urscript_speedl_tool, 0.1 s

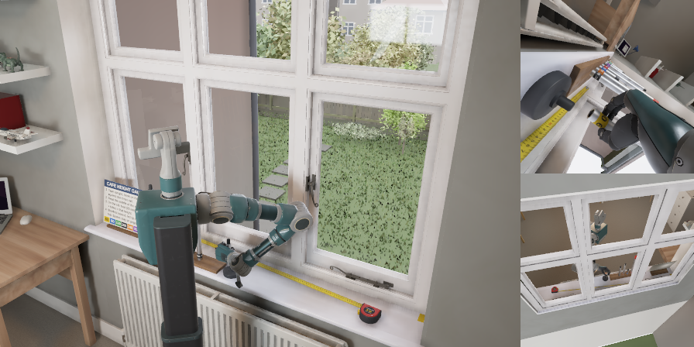R -155 1113 1752, 17 14 97, -98 5 17, 19, tips 15 30 123, 23 64 125, 6 64 124, -10 42 56, -22 42 51. Base. Camera 1233, 0 39 92, 100 1 0

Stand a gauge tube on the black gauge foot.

speedl(in_tool([-0.002, -0.048, -0.081, -0.08, -0.70, 0.00]), a=5)
rq_move(245)
set_thumb([0.000, 0.000, 0.000])
set_index([0.000, 0.000, 0.000])
set_middle([0.000, 0.000, 0.000])
set_ring([0.000, 0.000, 0.000])
set_little([0.000, 0.000, 0.000])
set_base([0.000, 0.000, 0.00])
